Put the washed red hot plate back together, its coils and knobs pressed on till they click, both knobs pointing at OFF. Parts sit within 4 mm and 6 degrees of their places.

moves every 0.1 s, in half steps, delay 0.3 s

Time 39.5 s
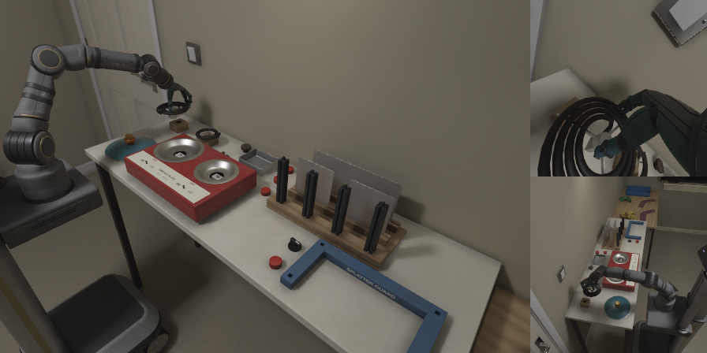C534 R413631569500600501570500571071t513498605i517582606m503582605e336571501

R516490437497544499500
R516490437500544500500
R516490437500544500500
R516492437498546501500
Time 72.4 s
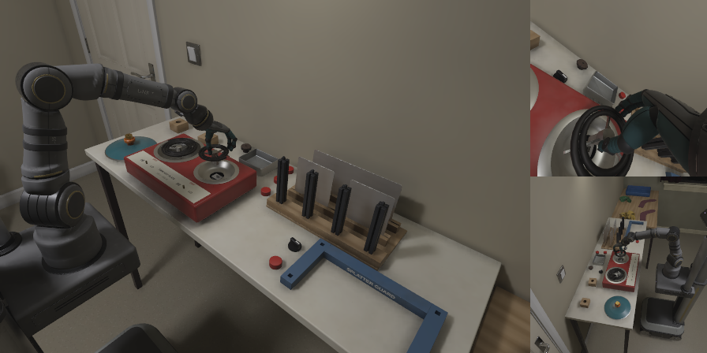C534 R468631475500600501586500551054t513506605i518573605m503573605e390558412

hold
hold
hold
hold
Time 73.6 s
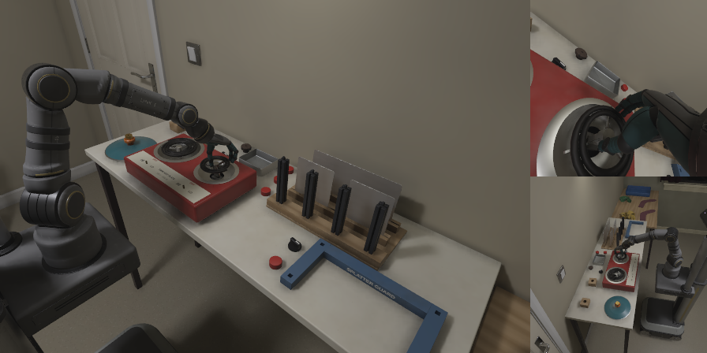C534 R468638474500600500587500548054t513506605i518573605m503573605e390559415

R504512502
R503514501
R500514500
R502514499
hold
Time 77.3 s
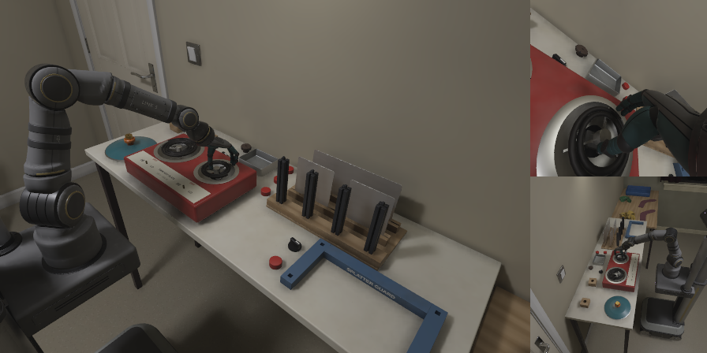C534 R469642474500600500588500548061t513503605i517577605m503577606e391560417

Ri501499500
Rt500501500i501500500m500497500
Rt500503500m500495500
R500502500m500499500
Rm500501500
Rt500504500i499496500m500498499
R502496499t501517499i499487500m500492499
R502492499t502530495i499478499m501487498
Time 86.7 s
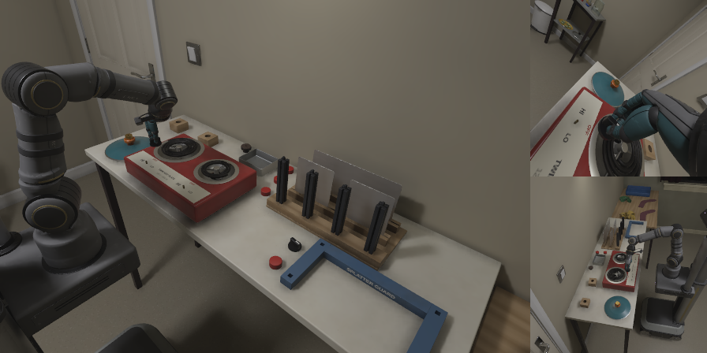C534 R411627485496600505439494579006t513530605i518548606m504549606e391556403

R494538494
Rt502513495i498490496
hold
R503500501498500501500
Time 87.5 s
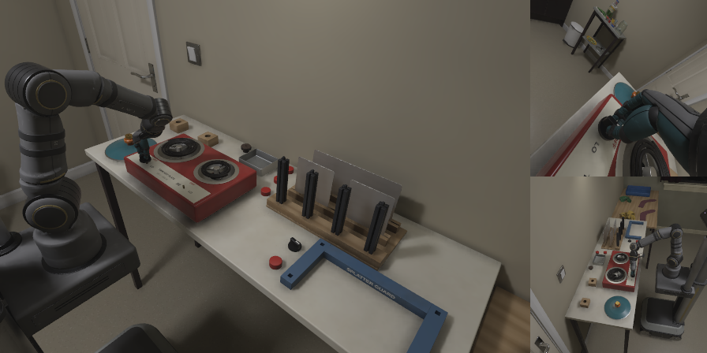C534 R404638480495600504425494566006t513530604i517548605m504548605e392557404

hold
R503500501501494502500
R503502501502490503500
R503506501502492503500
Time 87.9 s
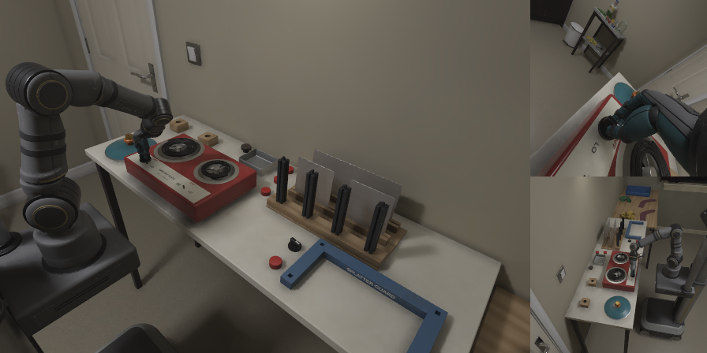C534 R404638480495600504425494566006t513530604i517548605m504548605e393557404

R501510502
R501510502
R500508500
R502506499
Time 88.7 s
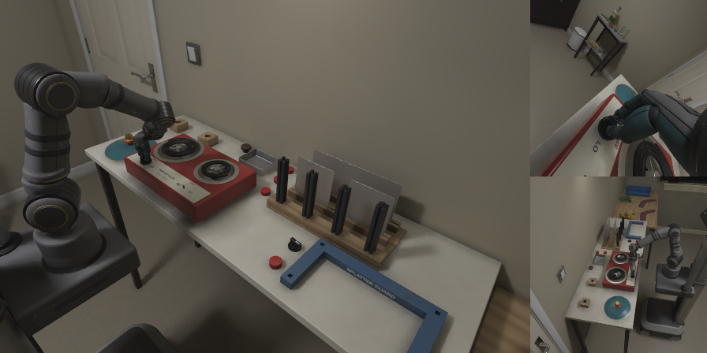C534 R404640480493600504422492562006t513530604i517548605m504548605e396557405

R502514499
R500522500
R500524500
R500526500
R500528500i501492497
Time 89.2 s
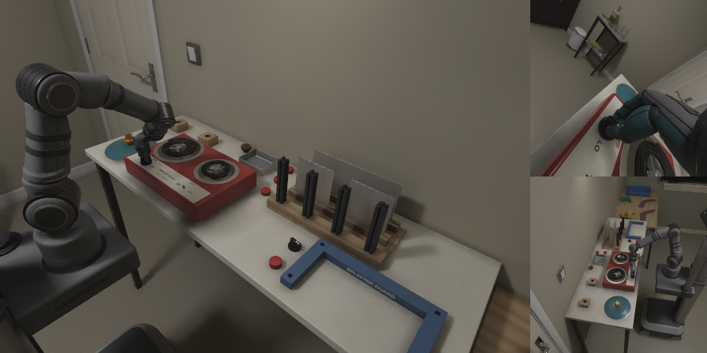C534 R404641480493600504422492562006t513530604i517548605m504548605e396558405

R500528500
R500526500
R500514500
R498502501
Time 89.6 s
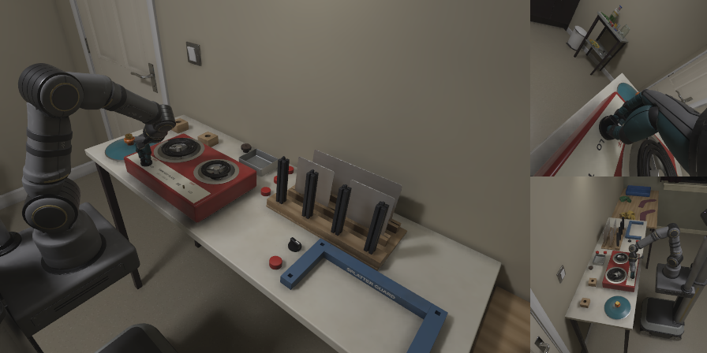C534 R404642480494600505422492562006t513531604i517549605m504549605e397558406

R500494500
R499488498501500502500
hold
hold
hold
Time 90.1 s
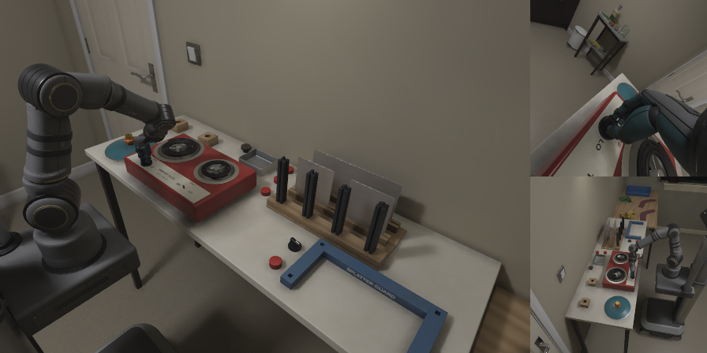C534 R404642480494600504422493562006t513530604i518549605m504548605e397558406

R499496498t500507498i499496499m500498499
R499498498t500500499i500499500m500500499
Rt500499500i500501500m500501500
R502492499t500499500i500502500m500502500
R505468497502502499500t500498500i500503500m500503500
R516444491503506498500t501498500i500503500m500503500
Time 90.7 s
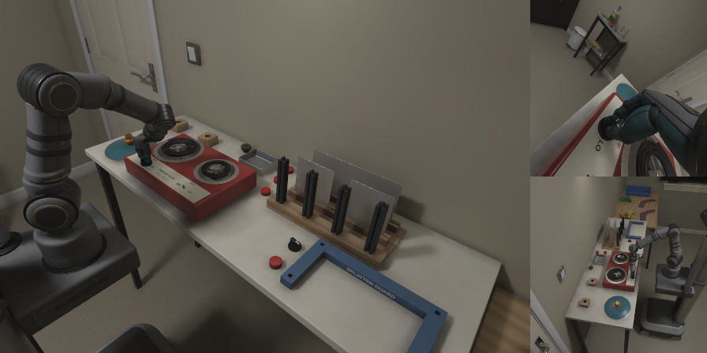C534 R404642480493600505422492562008t513528604i518549606m504549605e396558405

R544444472509518495500t500495500i500506500m500507500
R577460453512528493500
R598478438513536490500m500504500
R606488435511540491500t500498500
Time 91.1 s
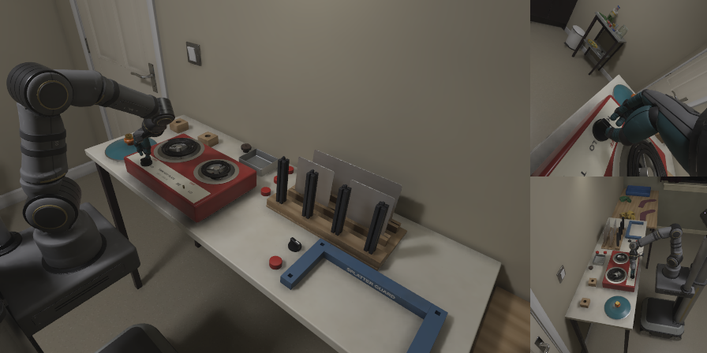C534 R405635479494600506424492564014t513526604i518552606m504552605e393557404

R606496435507542491500
R604498436505544492500
R602502437503544494500
R601502438502544496500
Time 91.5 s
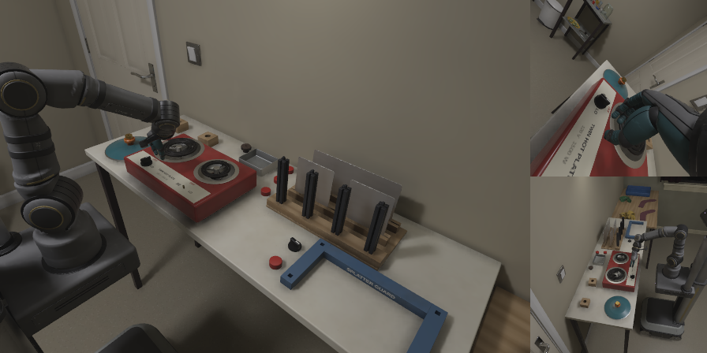C534 R423631469502599515440490579022t513522604i518557606m504557605e385555399

R602504440501544497500
R600504441501544497500
R598506442501544497500
R598506442502544499500
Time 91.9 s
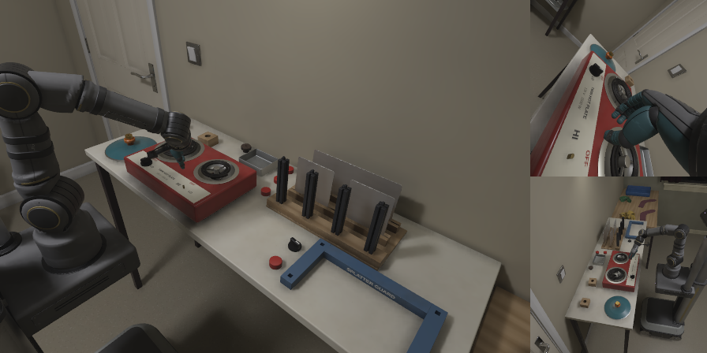C534 R442631457510598515464489593022t513522604i518557606m504557605e385555398

R596508443502544499500
R598510442502544499500
R596512443502544499500
R598512442503544501500
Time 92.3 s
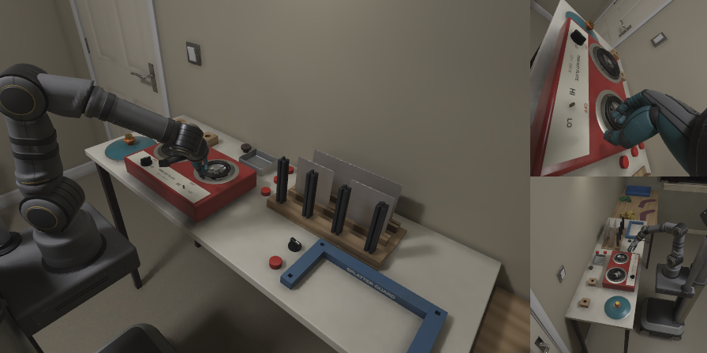C534 R461632446514598513491488599022t513522604i518557606m504557605e390556397

R598512442503544501500
R598514442503544501500e550516482
R598516442503544501500
R600518441504544502500
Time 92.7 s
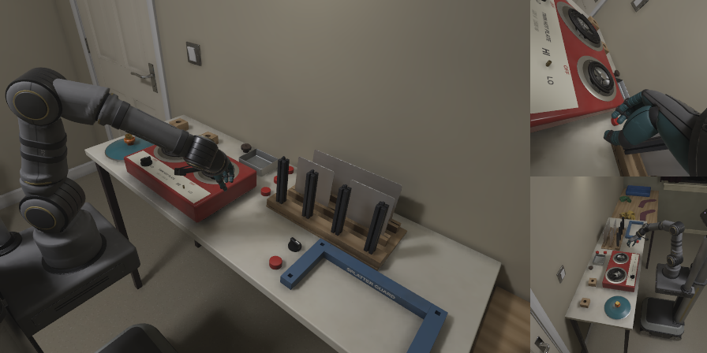C534 R479634435517598510519487597022t513522604i518557606m504557605e398557396

R604520441504544502500
R606524440503544505500
R606528440503542510500
R603536442503540512500
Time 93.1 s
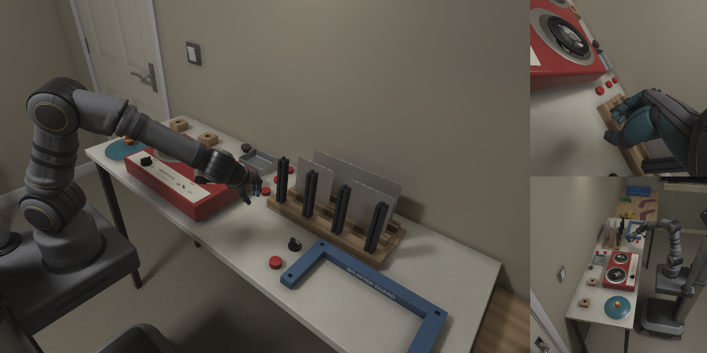C534 R497637424518598507546486588022t513522604i518557606m504557605e408560393

R596548446501538518500
R584558453501536518500
R554564470501524513500
R525560488500514507500
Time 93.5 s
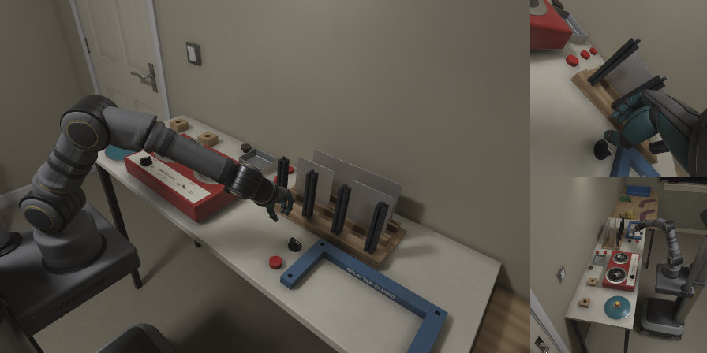C534 R516643413512599505568488572022t513522604i518557606m504557605e421568391

R506540499
hold
R499504503
hold
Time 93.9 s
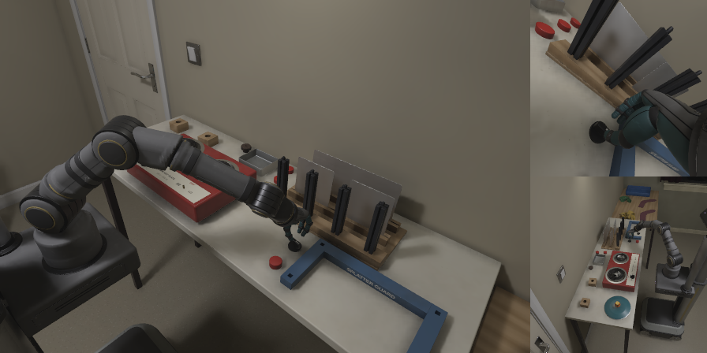C534 R525654407504600504579494561022t513522604i518557606m504557605e432578391

hold
R499510503
R499520503
R498524501
R498520501
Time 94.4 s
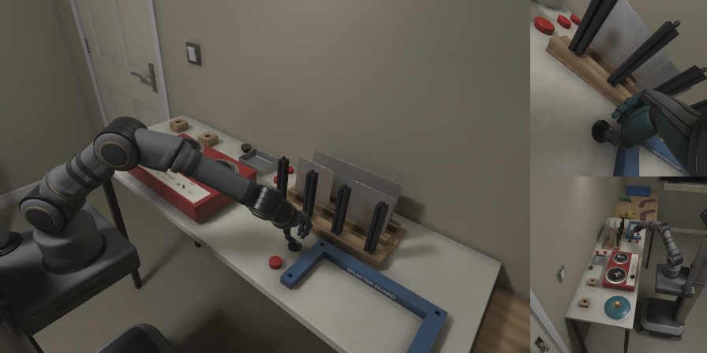C534 R525656407505600504579494561022t513522604i518557606m504557605e433579392

hold
hold
R501500502
hold
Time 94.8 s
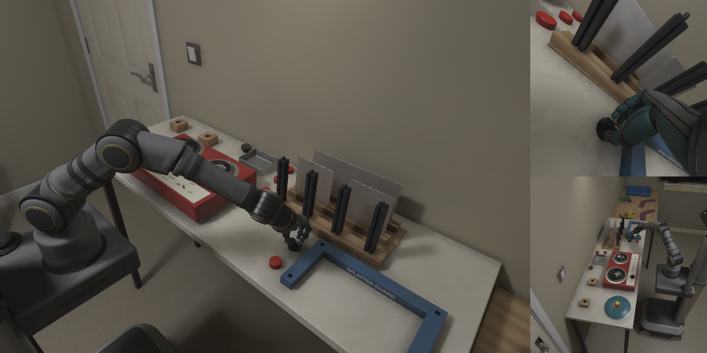C534 R525659408505600504579494561022t513522604i518557606m504557605e434580391

hold
R500502500t500503500i500496500m500497500
Rt500505500i500493500m500495500
R500502500m500495500
Rt500504500i500493499m500494499
Rt500504500i500493499m500494499
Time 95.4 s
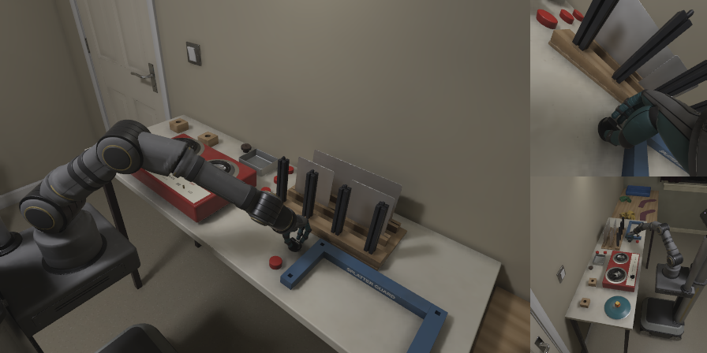C534 R525660408505600504579494561022t513522604i518556606m504557605e434580391

R498496501500498500500i500494500m500495500
R493474504500492500500t500499500i499500500m500496500
R482452508500486500500t500504499i499498499m500500499
R462442518500474500500t501510497i499495497m500500499
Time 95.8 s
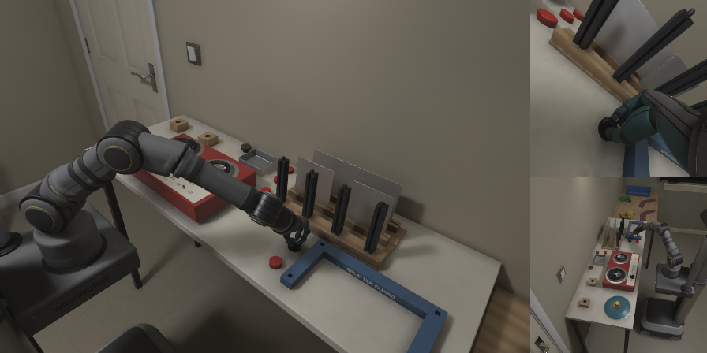C534 R525661408505600504579494561009t513527604i518548605m504550605e434581391

R443446529498464501500t501515495i500492496m500499498
R431456533498458501500i500492497m500497499
R428462535498458501500i499491497m500496498
R428468535498456501500
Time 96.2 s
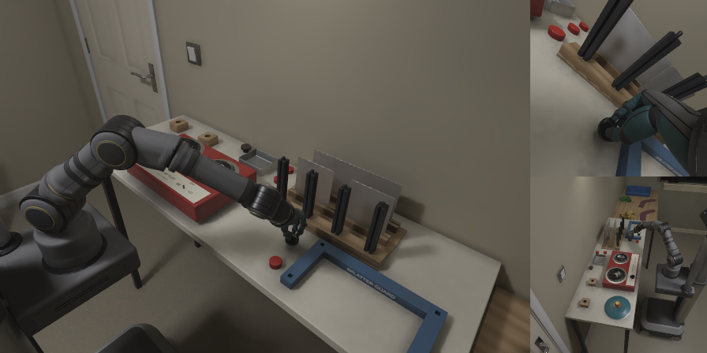C534 R522654409504600504573494568008t513527604i518547605m503549605e431577391

R430472534499456503500m500495498
R431474533499456503500
R431476533499456503500
R431476533499456503500
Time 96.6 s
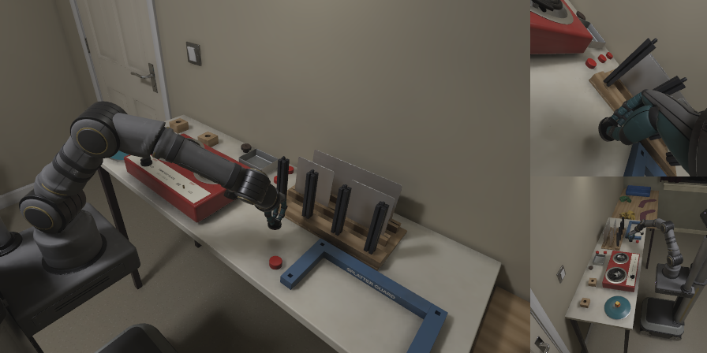C534 R509646415504600504553495585006t512529604i517547605m503549605e424570391

R433478532501456502500
R433478532501456502500
R435480531501456502500
R433482532498456501500
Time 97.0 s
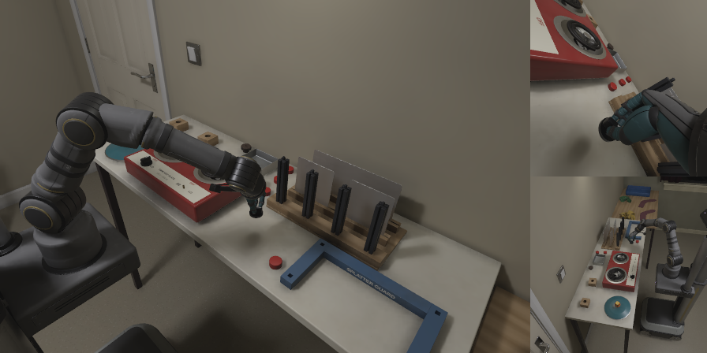C534 R496642421502600504527496596006t512529604i517547605m503548605e419566391

R435482531500456500500
R433482532501456502500
R433482532501456502500
R433484535499456503500
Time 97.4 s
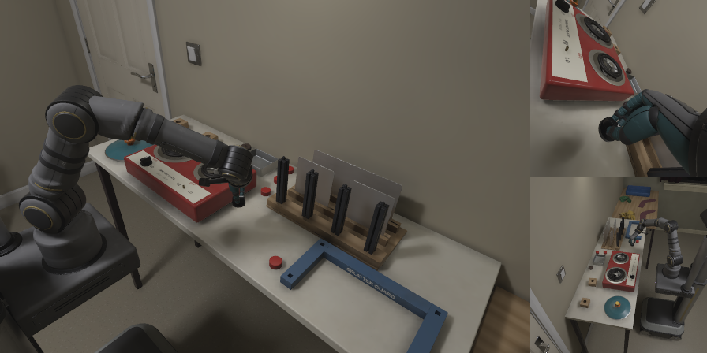C534 R484638427500600504499496600006t512529604i517547605m503548605e414564392

R431486533499456503500
R430486534501458502500
R430486534501458502500
R426488536501456502500
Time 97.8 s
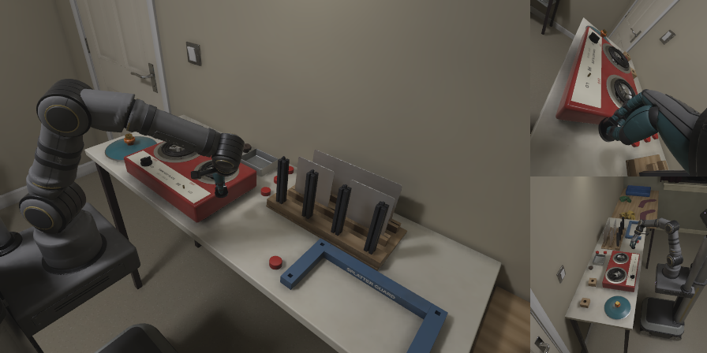C534 R471635433499600504471496596006t512529604i517547605m503548605e410561394

R423492539501456502500
R420498538503458501500
R424508536503460501500
R445524525501470502500
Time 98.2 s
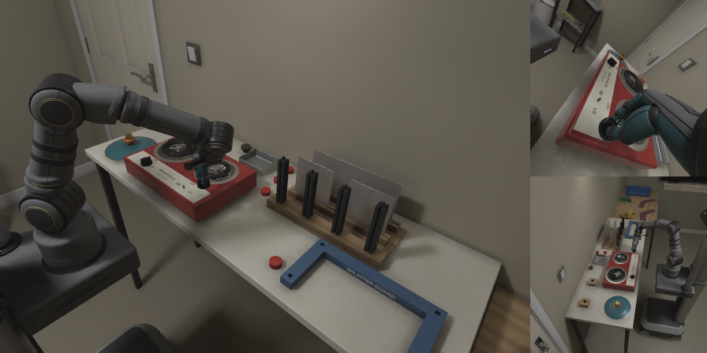C534 R457632440497600504446495584006t512529604i517547605m503548605e406560396

R471538515501482502500
R491532505
hold
hold
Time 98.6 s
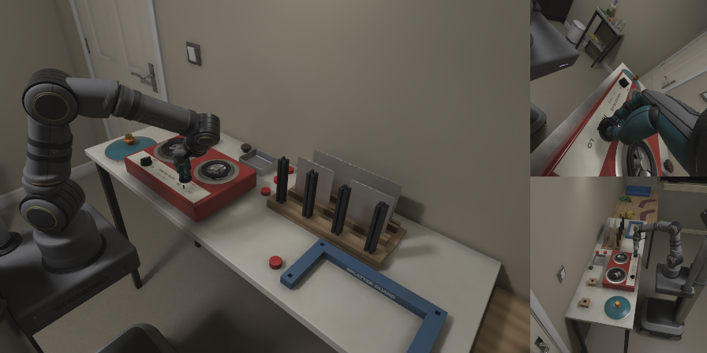C534 R444634446496600504427494568006t512529604i517547605m503548605e402558398

hold
hold
R502502499501502502500
R499504498502504503500
R499508498t500512496
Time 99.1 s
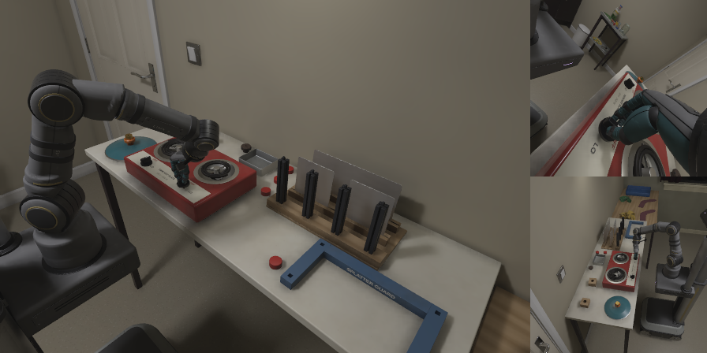C534 R442638447495600504425494566006t512529604i517547605m503548605e403559398

R500510500
R502510499
R502508499
R502506499
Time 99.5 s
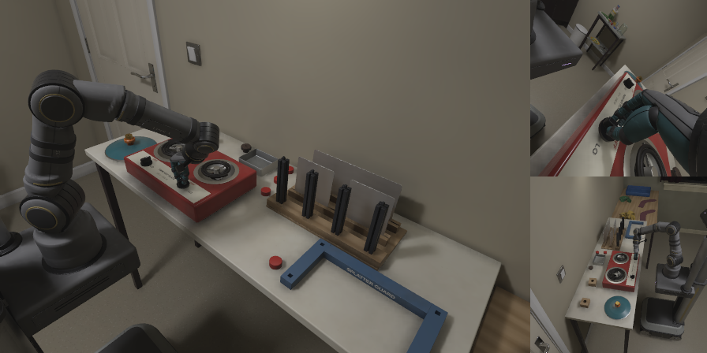C534 R442639446494600505426492567006t512529604i517547605m503548605e404559398

hold
hold
hold
R500506500
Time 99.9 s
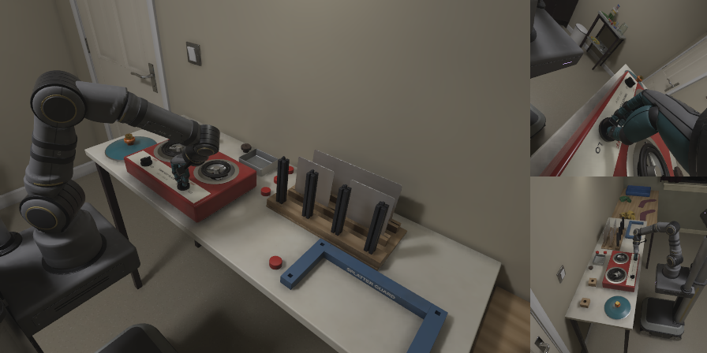C534 R442640446494600505426492567006t512529604i517547605m503548605e405559398

R500514500
R500522500
R503524501
R503526501
R503530501t503512496m501497499
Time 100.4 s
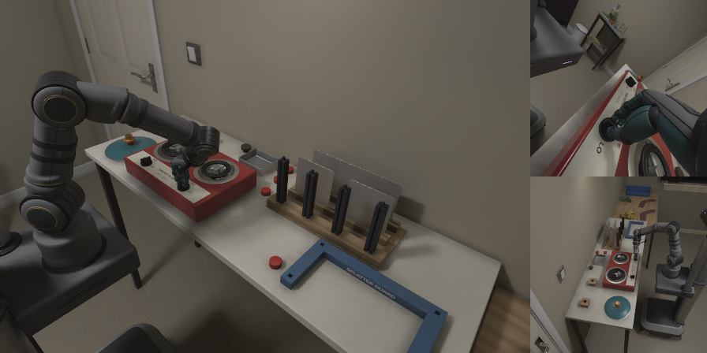C534 R442642446494600505426492567006t512529604i517547605m503548605e405559398

hold
R501526502499500503500
R501516502
R500504500
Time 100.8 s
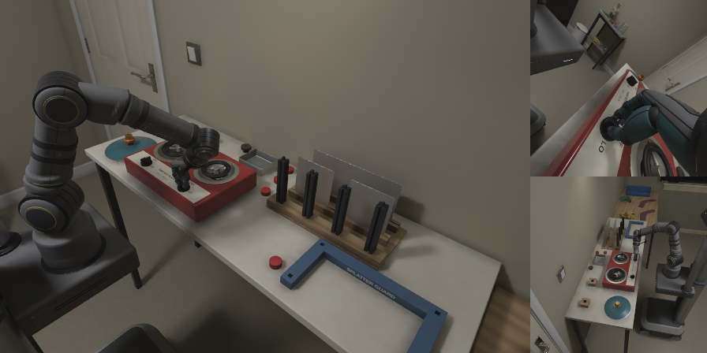C534 R442642446495600506426492567006t512530603i517547605m503549605e406560398

R500496500
R500490500
R500490500
hold
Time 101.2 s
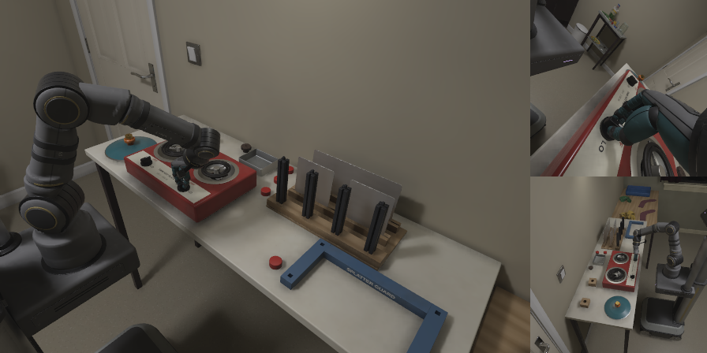C534 R442642446494600505426492567006t512530603i517548605m504549605e406560398

hold
hold
R502496499t501507498i500495498m500498499
R502498499t500501500i500501500m500501500
Rt500499500
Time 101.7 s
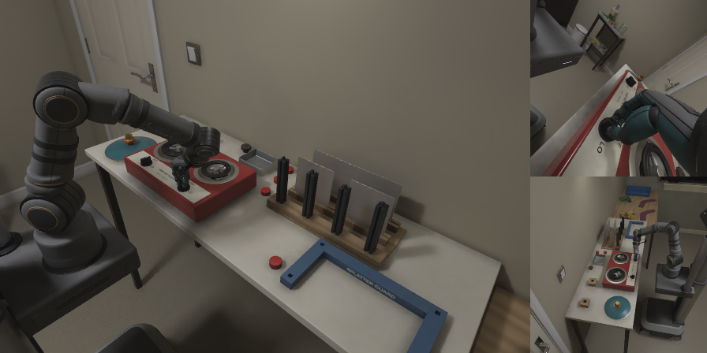C534 R442642446493600505426492567007t512529604i517547606m504549605e405560398

R500494500t500498500i500501500m500502500
R500472500t500498500i500502500m500502500
R500446500502500496500t500497500i500503500m500503500
R499414498509500483500t500495500i500508500m500506500
R496394498514502473500t501496500
R494382497518502464500
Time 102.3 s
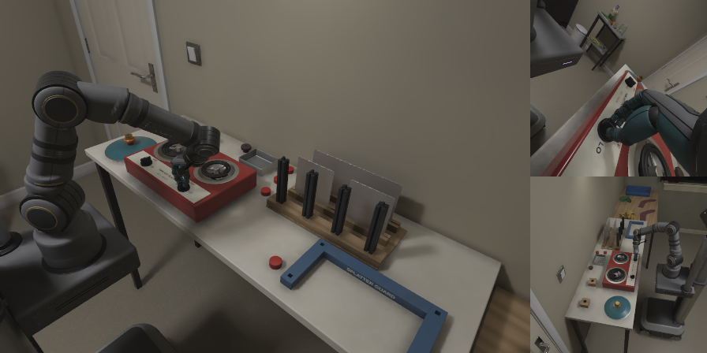C534 R442640446493600505426491567011t512527604i517550606m504551605e405559398

R496384498520502463500
R497400499518500468500
R499424498514500476500
R500456500508500486500
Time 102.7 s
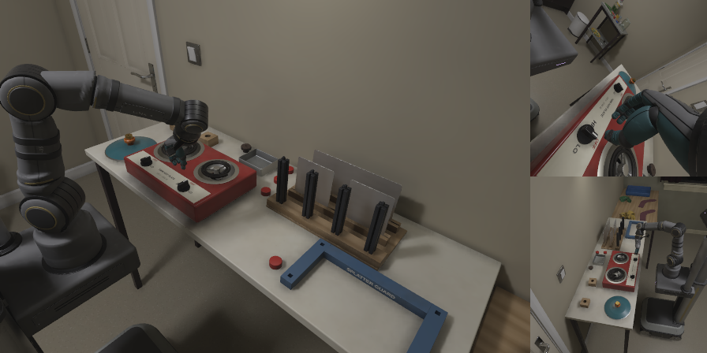C534 R442622446508599513426497567022t512522604i517557606m504557605e389556398

hold
hold
hold
hold
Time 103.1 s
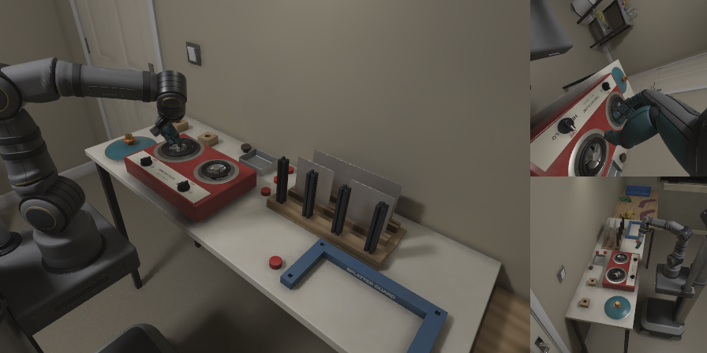C534 R442606446525594522426504568022t513522604i517558606m504557605e377555397

hold
hold
hold
R504502500
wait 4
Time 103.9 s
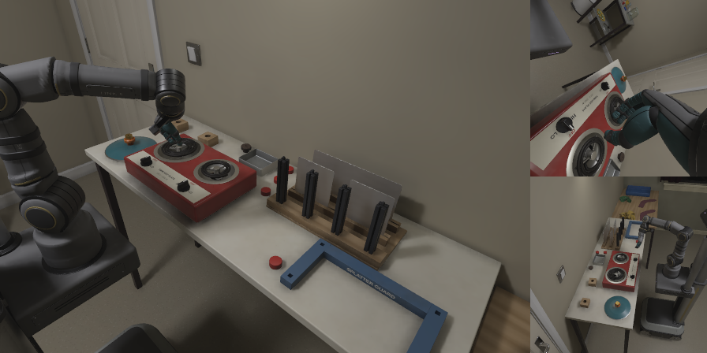C534 R442606446526594522426504568022t513522604i517558606m504557605e377555397

hold
hold
hold
hold
